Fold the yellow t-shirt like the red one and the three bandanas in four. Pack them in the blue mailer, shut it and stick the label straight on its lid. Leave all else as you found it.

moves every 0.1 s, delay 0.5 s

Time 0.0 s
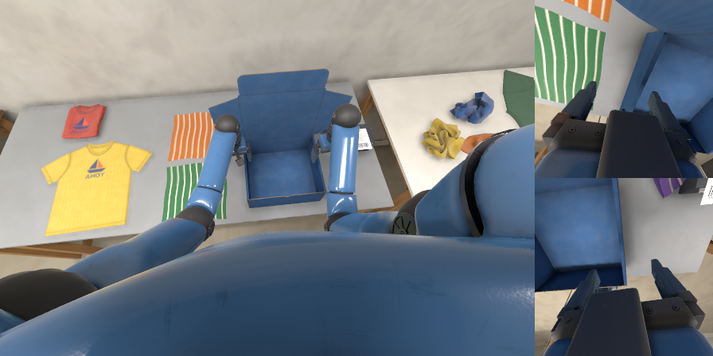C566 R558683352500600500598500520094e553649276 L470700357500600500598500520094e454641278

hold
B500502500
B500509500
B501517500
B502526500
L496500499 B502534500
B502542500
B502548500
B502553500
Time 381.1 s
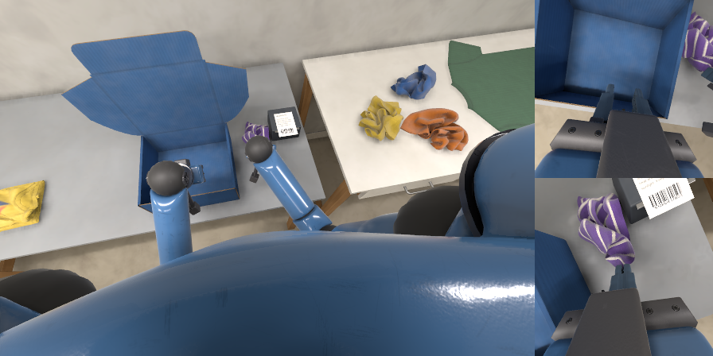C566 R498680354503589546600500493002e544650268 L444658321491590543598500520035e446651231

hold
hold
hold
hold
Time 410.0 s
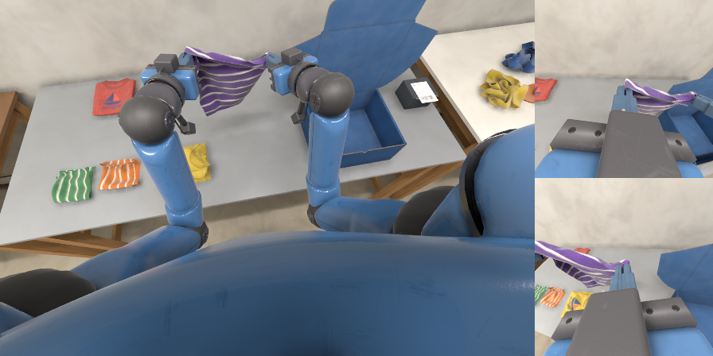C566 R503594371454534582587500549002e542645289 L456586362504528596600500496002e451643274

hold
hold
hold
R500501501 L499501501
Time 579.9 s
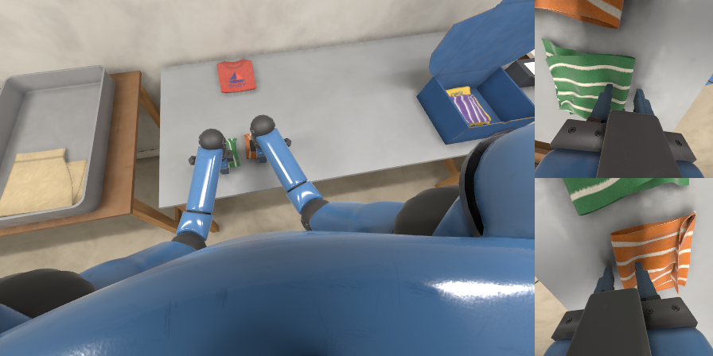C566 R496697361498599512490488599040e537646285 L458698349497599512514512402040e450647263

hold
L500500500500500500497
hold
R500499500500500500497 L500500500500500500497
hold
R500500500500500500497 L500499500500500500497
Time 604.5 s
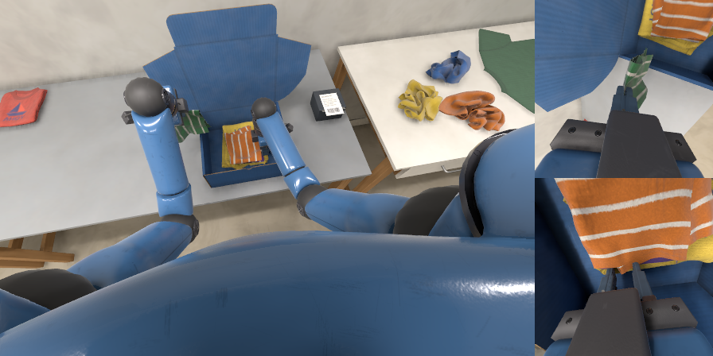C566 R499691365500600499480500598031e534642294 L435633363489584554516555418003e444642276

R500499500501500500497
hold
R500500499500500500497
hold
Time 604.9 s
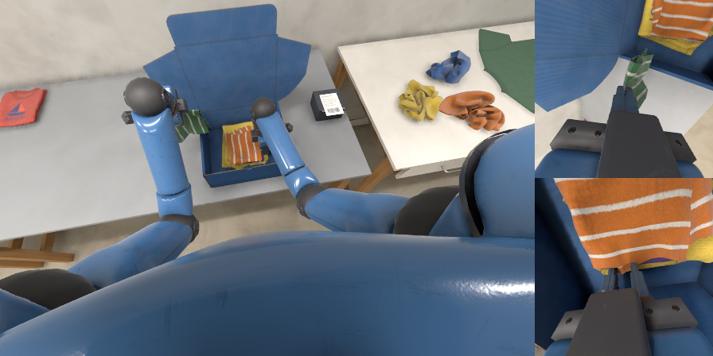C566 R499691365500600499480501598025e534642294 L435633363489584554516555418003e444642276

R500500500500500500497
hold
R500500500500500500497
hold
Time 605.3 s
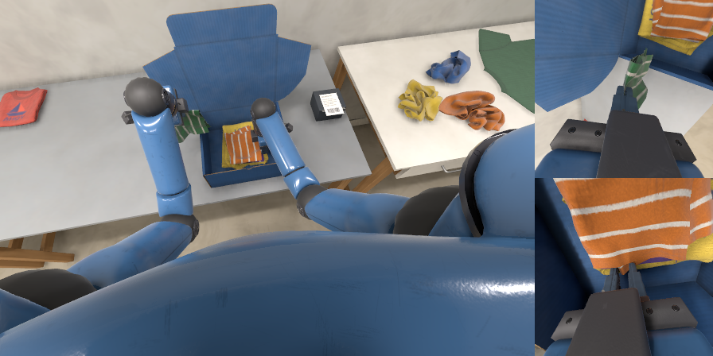C566 R499691365500600500480500598019e534642294 L435633363489584554516555418003e444642276

R500499499500500500497
hold
R500500500500500500497
hold
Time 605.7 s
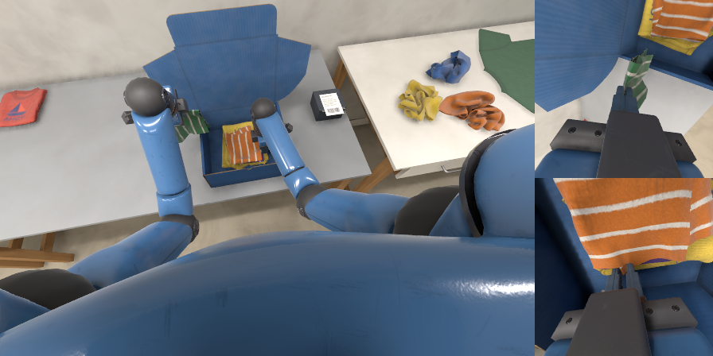C566 R498691365500600500480500598013e534642294 L435633363489584554516555418003e444642276

hold
hold
hold
R500499500500500500506
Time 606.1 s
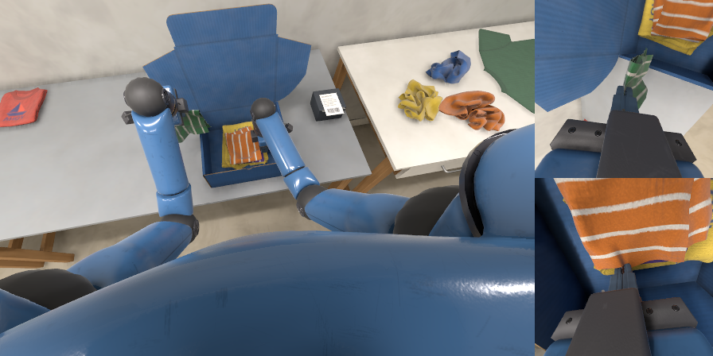C566 R498691365500600500480500598005e534642294 L435633363489584554516555418003e444642276

hold
R501499499
R501498499
R501497497
R501497495
R501498493
R501498492
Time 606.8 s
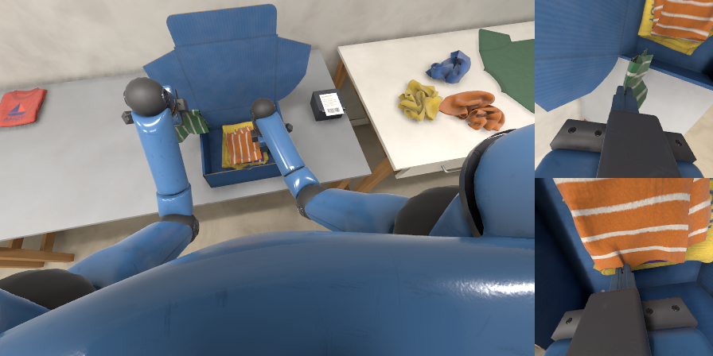C566 R498691365500600500480500598002e534642294 L435633363489584554516555418003e444642276

R502498492
R502499491
R502500491
R502499492
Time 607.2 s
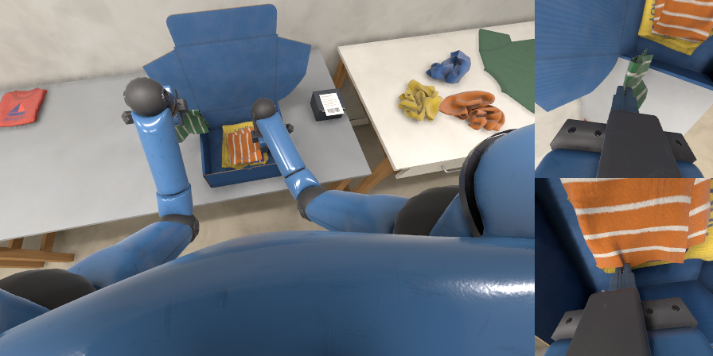C566 R499690363500600500480500598002e534642293 L435633363489584554516555418003e444642276

R501499492
R501500493
R501500495
R501500497
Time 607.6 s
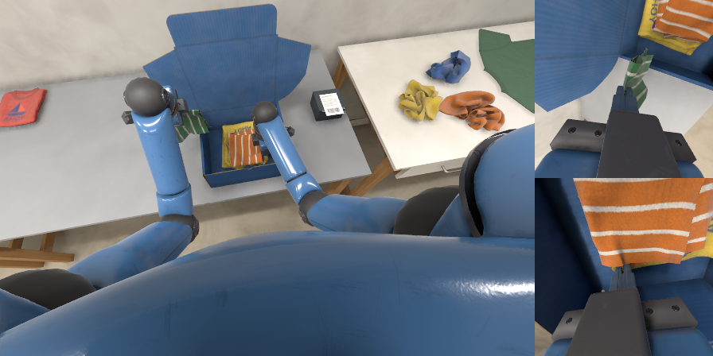C566 R500689360500600500480500598002e536644290 L435633363489584554516555418003e444642276

hold
hold
hold
hold
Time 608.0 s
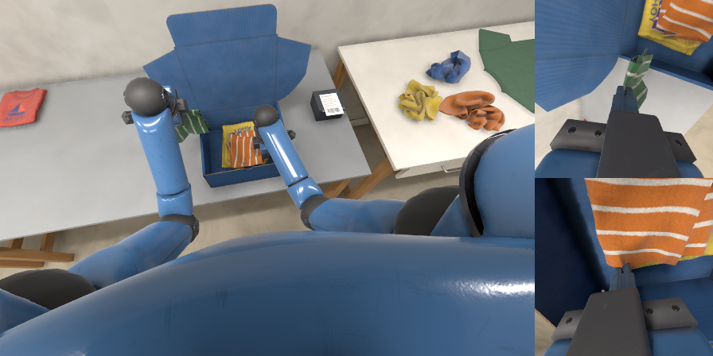C566 R500689356500600500480500598002e537645287 L435633363489584554516555418003e444642276

R500499500500500500524
R500498500
hold
R500498500
hold
R500497500
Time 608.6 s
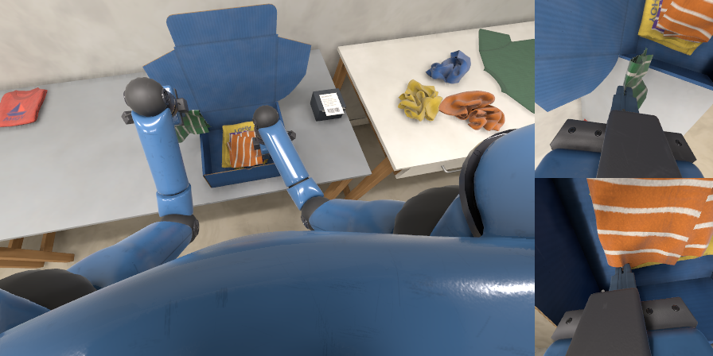C566 R501689356500600500480500598002e537645286 L435633363489584554516555418003e444642276

R501491502
R502484505
R502480508501500501500
R501479511503500501500
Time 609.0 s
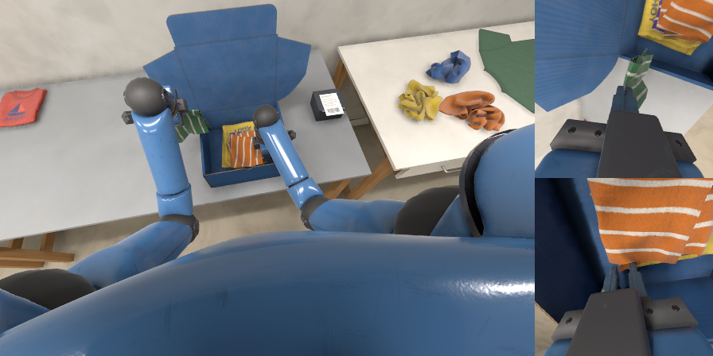C566 R501688356500600500480500598026e537645287 L435633363489584554516555418003e444642276

R500481514503500500500
R499483517503500500500
R499485519503500501500
R498488521503500501500
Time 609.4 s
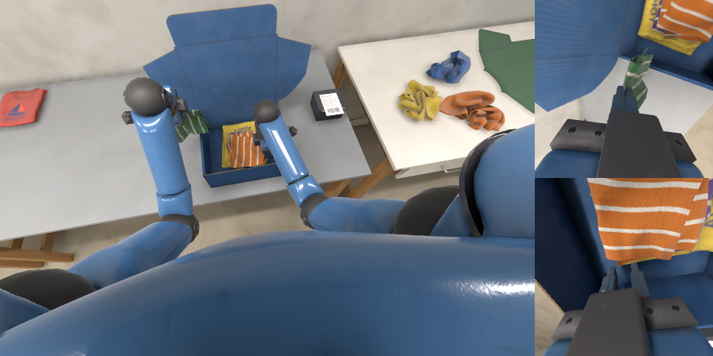C566 R501684358500600500480500598026e537645288 L435633363489584554516555418003e444642276

R497492522503501500500
R497495523503501500500
R497497521503500501500
R496499518503500501500
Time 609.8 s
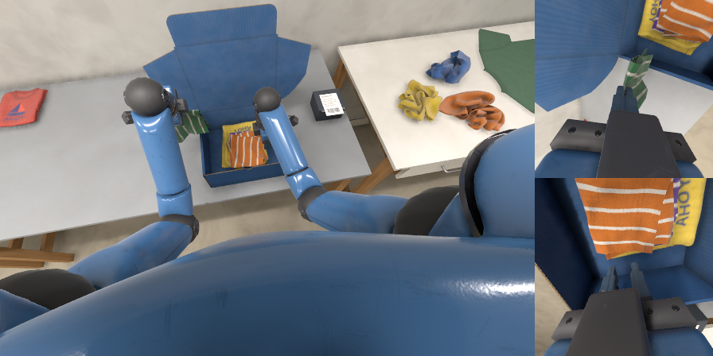C566 R501676363499600504480496598026e535643293 L435633363489584554516555418003e444642276

R497499513
R499500507501500500500
R499500503
hold
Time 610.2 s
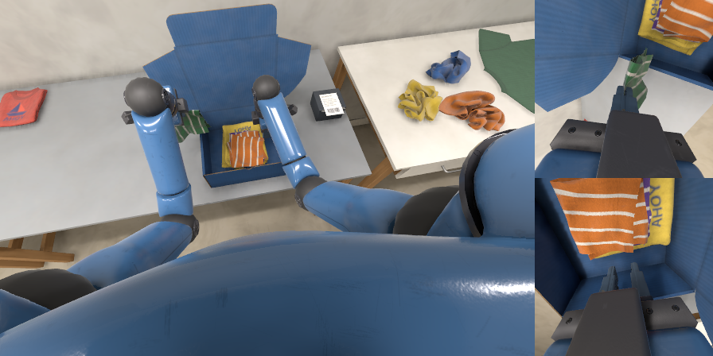C566 R500673374499600509481491598026e533639299 L435633363489584554516555418003e444642276

R500499500
hold
hold
hold
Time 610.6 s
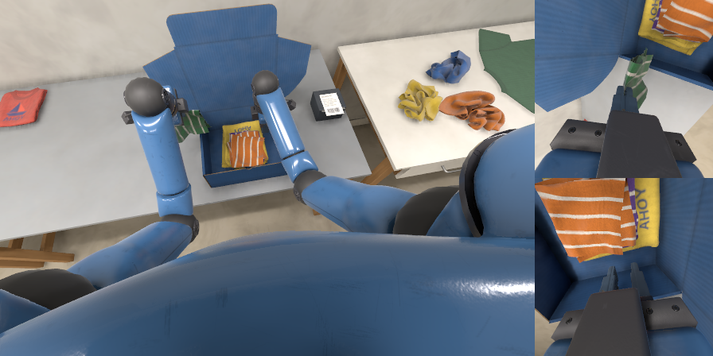C566 R499673379498599511481489597026e532637303 L435633363489584554516555418003e444642276

R499501498500500500496
R499503497
R499506495
R498509492499500500500
R497512490498500500496
R497514490497500500500
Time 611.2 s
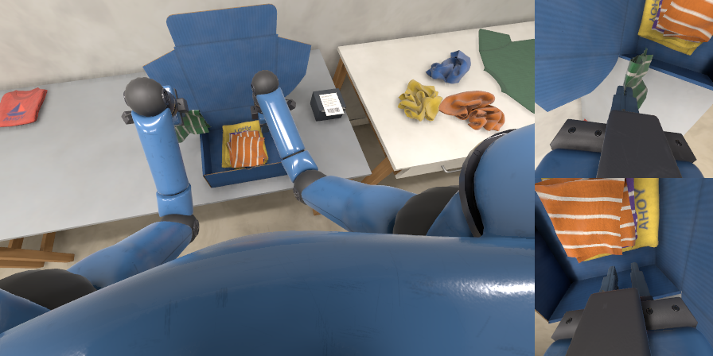C566 R499672379498599511481488597026e532637303 L435633363489584554516555418003e444642276

R497515492497500499496
R497515493498500499500
R498516495498500500496
R499517497
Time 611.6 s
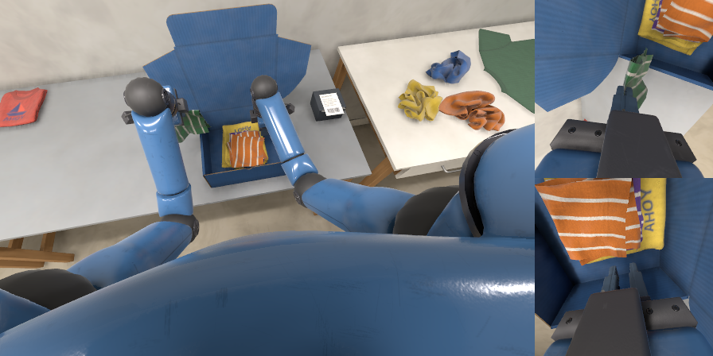C566 R498675377498599511481489597022e532638301 L435633363489584554516555418003e444642276

R499515498499500500497
R499513499
R500509500500500500497
R500505500
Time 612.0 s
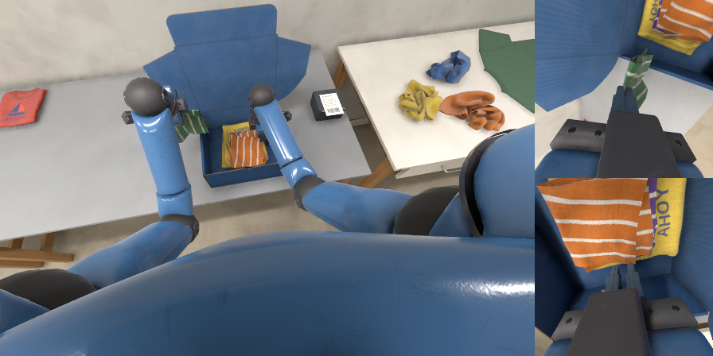C566 R496683373499600507481493598010e532639299 L435633363489584554516555418003e444642276

R499502501
R498500503
R497499504
R496499504
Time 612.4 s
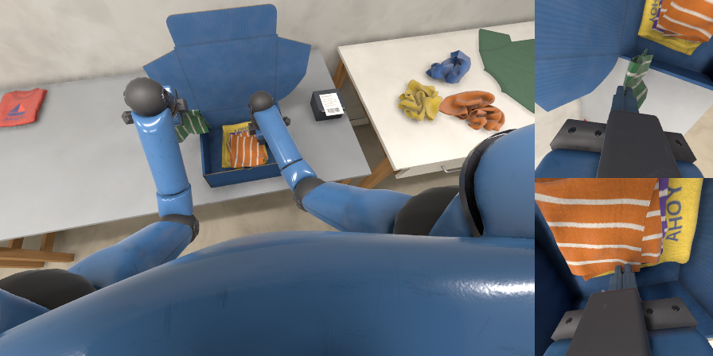C566 R496689372499600505481495598000e532639298 L435633363489584554516555418003e444642276

R496499504
R496499504
R496499504
R497499505
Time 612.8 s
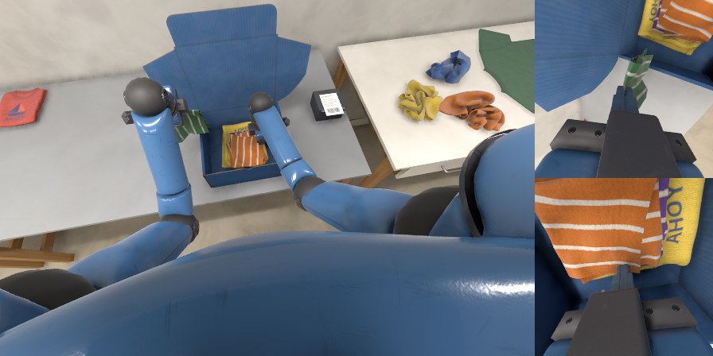C566 R496690373499600505481495598000e532639299 L435633363489584554516555418003e444642276

R497499505
R496499505
R496500504
R496500504
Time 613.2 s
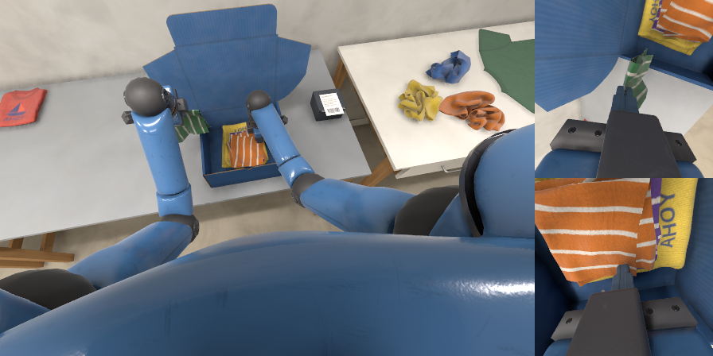C566 R494690375499600505481495598000e531638301 L435633363489584554516555418003e444642276

R497499503
R498499502
hold
hold
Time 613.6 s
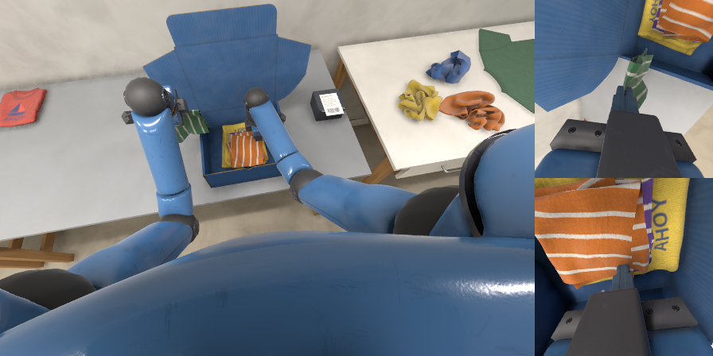C566 R492690377499600505481495598000e529636303 L435633363489584554516555418003e444642276

hold
R500502499
R500504499
R500504499
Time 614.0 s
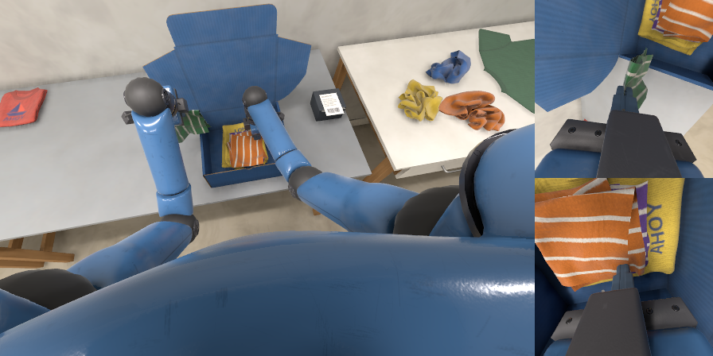C566 R491690379499600505481495598000e528635305 L435633363489584554516555418003e444642276

R500503499
R500502500
R499501501
R498500502
R498500503
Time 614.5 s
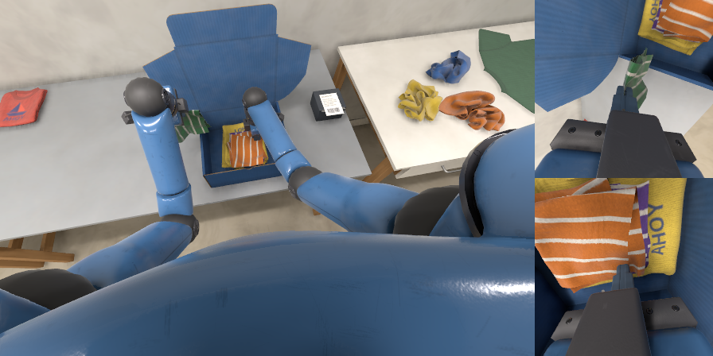C566 R491691378499600505481495598000e528635304 L435633363489584554516555418003e444642276

R498499504
R498499504501500500500
R497499504
R497500503
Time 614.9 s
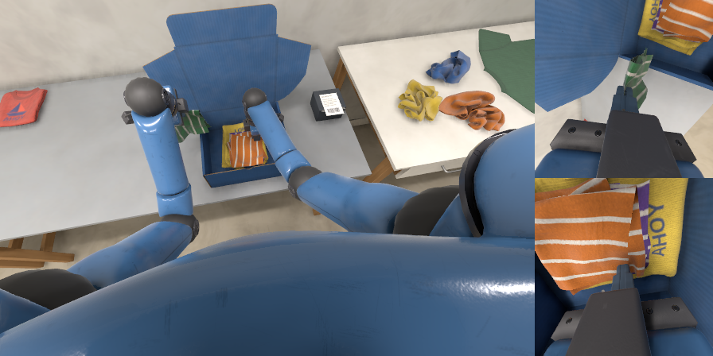C566 R491692379499600505481495598000e528635305 L435633363489584554516555418003e444642276

R498500503
R498500503501500500500
R498499503
R498499502
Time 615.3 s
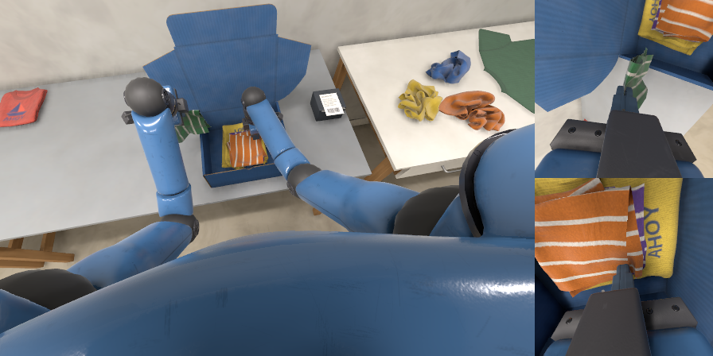C566 R490692380499600506481494598000e527634306 L435633363489584554516555418003e444642276

hold
hold
R500500500
hold
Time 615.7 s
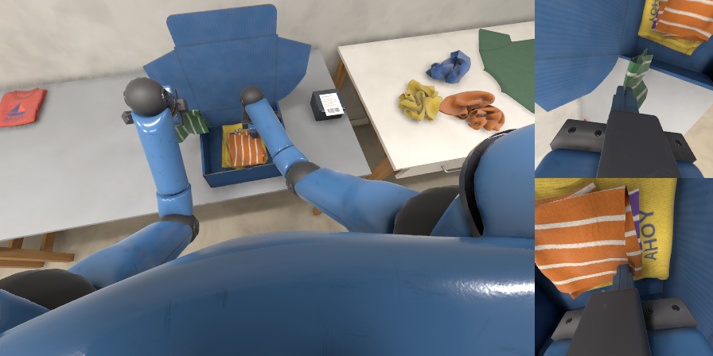C566 R489692382499600507481493598000e526633307 L435633363489584554516555418003e444642276

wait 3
R500496500
R500492500
R500484500
R501477500501500500500
R503472499504500501500
R505469497506500501500
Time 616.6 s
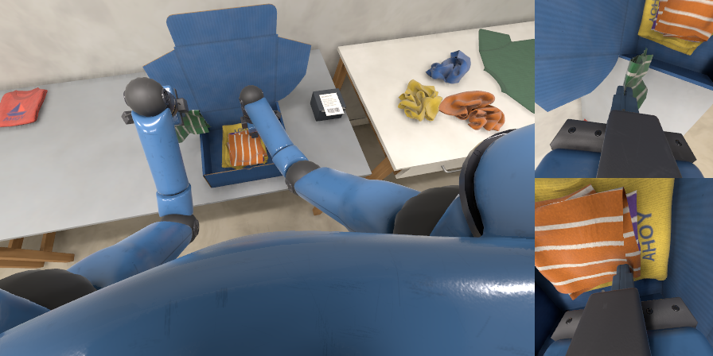C566 R488691382499600507481493598000e526632307 L435633363489584554516555418003e444642276

R509468495507500502500
R511469494508500502500
R515473493507500501500
R518475492507500501500
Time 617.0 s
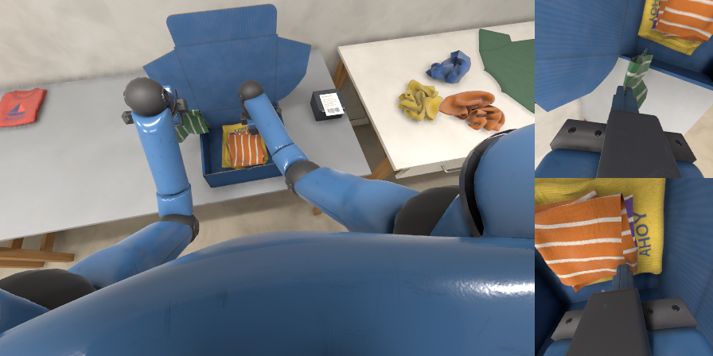C566 R488685382499600508481492598000e526632307 L435633363489584554516555418003e444642276

R521477490507500501500
R523480489507500501500
R525485488506500501500
R528489486504500501500
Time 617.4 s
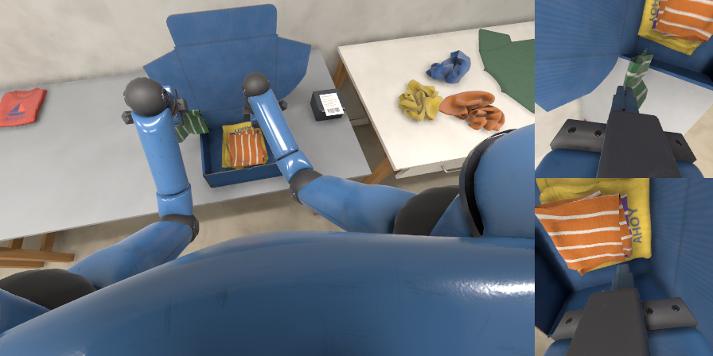C566 R492671381496598518481481596000e529637302 L435633363489584554516555418003e444642276

R529491486504500501500
R529493486504500501500
R529495486503500500500
R529495486503500500500
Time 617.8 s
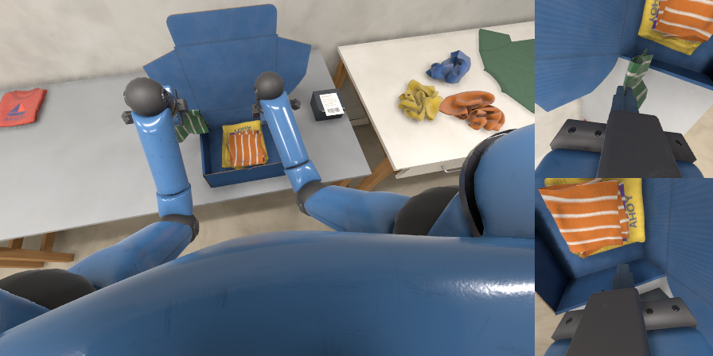C566 R501661376494595529481470594000e535641295 L435633363489584554516555418003e444642276

R529497486503500500500
R530498487503500500500
R530499487502500500500
R530500487502500500500
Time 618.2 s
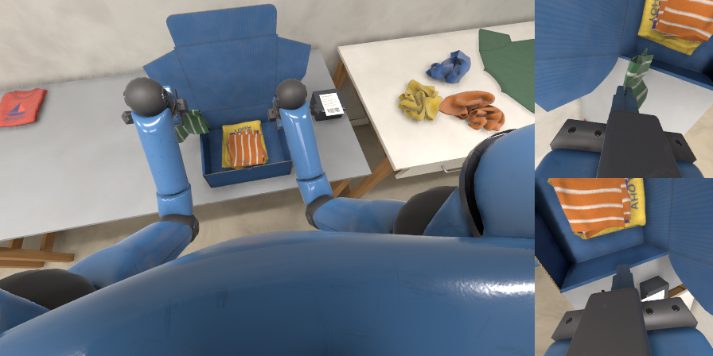C566 R513656370492593536482463591000e541646287 L435633363489584554516555418003e444642276

R527500489
R523500491501500500500
R517500494
R510500496501500500500
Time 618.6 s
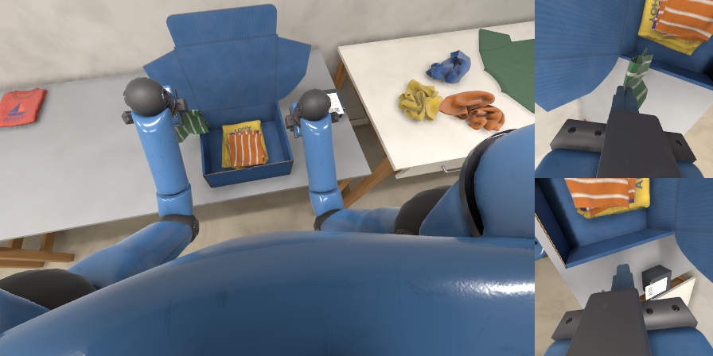C566 R526655364492591540482459589000e547649278 L435633363489584554516555418003e444642276

R505500498
hold
hold
hold
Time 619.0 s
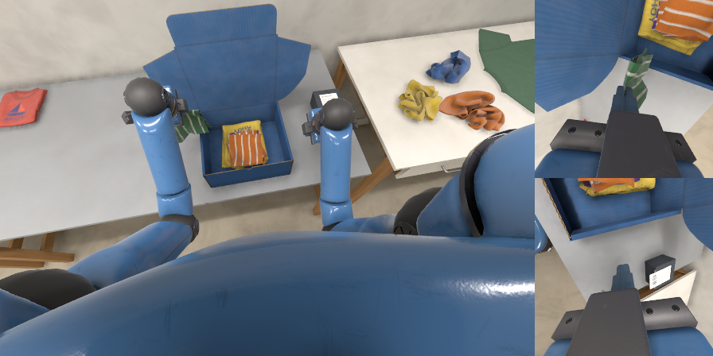C566 R537655360491590542482457588000e550650271 L435633363489584554516555418003e444642276

L502499501
L505499502
L509498504
L512497506501500500500
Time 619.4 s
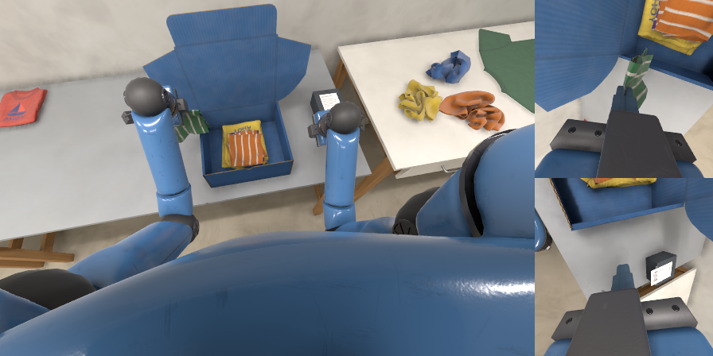C566 R541655358491590543482456588000e551650269 L435633363489584554516555418003e444642276

L515497508
L518498509502500500500
L519498510
L518499510501500501500
L518499510
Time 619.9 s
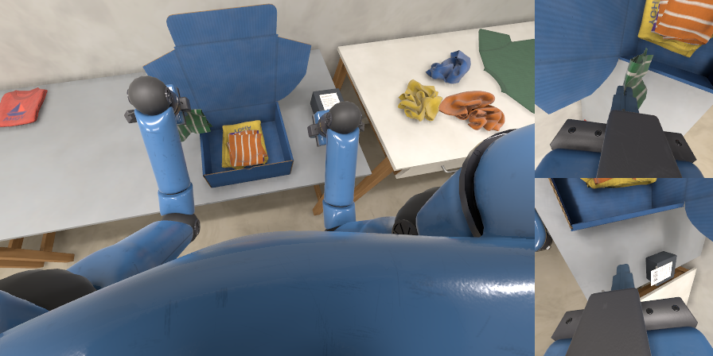C566 R541655358491590543482456588000e551650270 L437633364489584554516555418003e445641277

L518499510501500500500
L518501510
L518502510
L517503510499500500500
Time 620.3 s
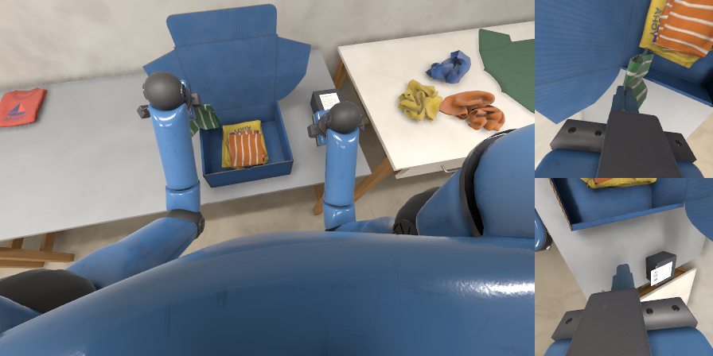C566 R541655358491590543482456588000e551650269 L444632368489583555516556419003e448640279

L517503511
L517504511499500499500
L516505510
L516505511
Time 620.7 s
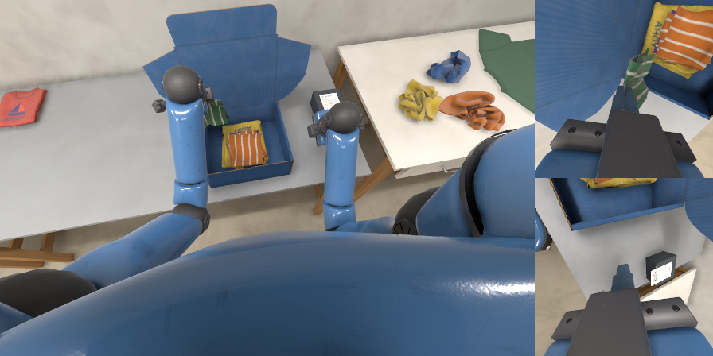C566 R541655358491590543482456588000e551650269 L452632372488582556516557420003e452639282

L516506511499500500500
L515507511
L514509511499500500500
L513511511499501499500
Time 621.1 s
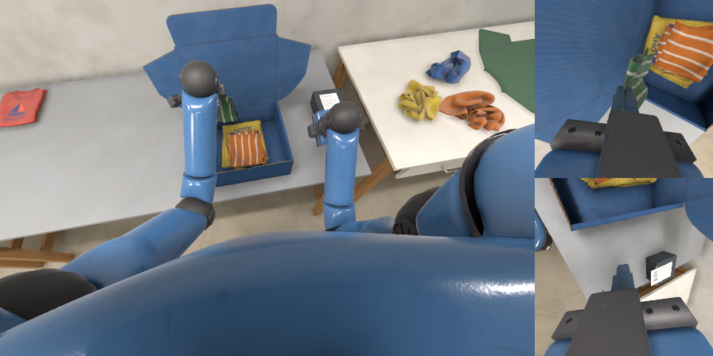C566 R541655358491590543482456588000e551650269 L460634377488583555517556419003e455637285

L512511511499501499500
L511513511
L510514510499500500500
L508516508498500500500
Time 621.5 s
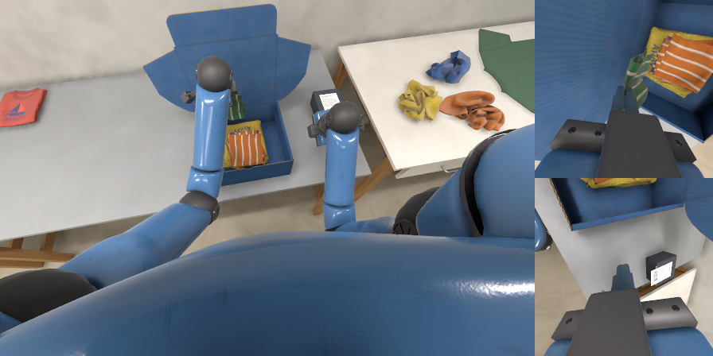C566 R541655358491590543482456588000e551650270 L467636382488584553517555418003e458634288

L506517507498500499500
L504519505498500499500
L502519502497500499500
L502518497496500499500
